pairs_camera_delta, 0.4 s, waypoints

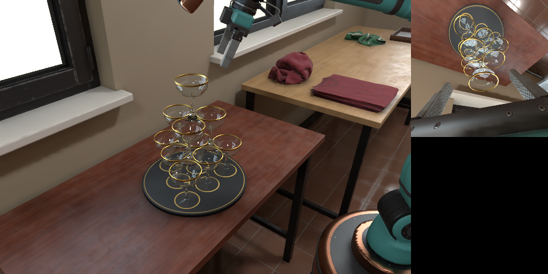R 48 -215 850, -37 80 47, 4 52 -86, 110. Camera 1428, -1 -86 -52

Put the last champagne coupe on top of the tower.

position x=+6 y=+0 z=-1 rotation rx=+0.0 ry=+0.1 rz=-0.1
